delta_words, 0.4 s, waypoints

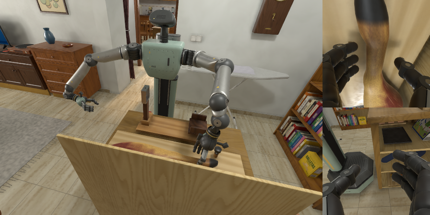R -539 742 1015, 93 31 -21, -22 1 -98, 55, tips 0 -37 145, 23 36 146, 0 36 147, -23 35 147. L 216 636 460, -23 97 -10, -22 -15 -96, 62, tips 0 41 145, 23 -39 147, 0 -39 147, -23 -39 147. Base. Camera 746, 2 59 81, 100 -4 0

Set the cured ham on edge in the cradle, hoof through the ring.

R right 0 tipaway 0 open 1t500500500i500500500m500500500r500500500 L left 9 down 53 near 6 tipaway 0 open 1t500501500i500499500m500500500r500500500 B500500500
